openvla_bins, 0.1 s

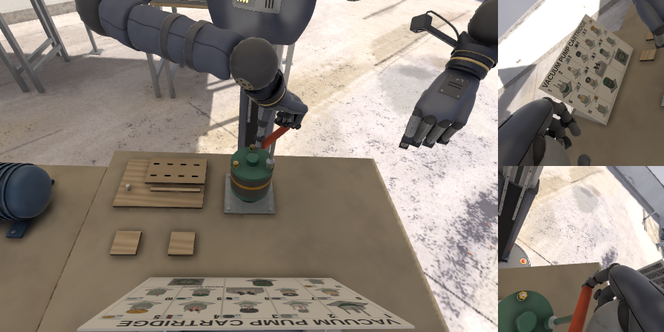R 57 -72 606, -6 71 70, 69 -48 54, 61, tips 16 -6 125, 15 95 126, 7 45 62, -10 43 56, -22 42 51. L 303 -48 522, -7 66 74, 62 -56 55, 15, tips 17 -26 106, 17 -68 108, 7 -44 74, -10 -40 66, -21 -39 59. Base. Camera 1490, 6 -66 -75

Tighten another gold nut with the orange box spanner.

128 128 128 127 139 141 122 128 128 128 128 128 128 128 128 128 128 128 128 128 128 128 128 128 128 128 128 128 40 128 128 128 128 128 128 128 128 128 128 128 128 128 128 128 128 128 128
